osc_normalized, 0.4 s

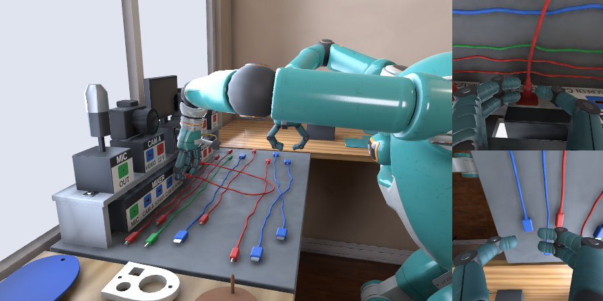R 397 -239 52, -1 -19 -98, 100 0 -1, 29, tips 0 -24 130, 12 22 130, -12 22 131. L 651 40 30, 19 -3 -98, 1 100 -2, 20, tips 0 20 129, 12 -18 130, -12 -18 131. Base. Camera 307 833 346, 26 -93 -27, -96 -27 -1

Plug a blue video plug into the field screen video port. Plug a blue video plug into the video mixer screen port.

[0.000, 0.000, 0.000, 0.000, 0.000, 0.000, 0.55, 0.000, 0.000, 0.000, 0.000, 0.000, 0.000, 0.000, 0.000, 0.000, -0.074, 0.000, 0.115, 0.000, 0.000, 0.000, 0.55, 0.000, 0.000, 0.000, 0.000, 0.000, 0.000, 0.000, 0.000, 0.000, 0.000, 0.000, 0.000]
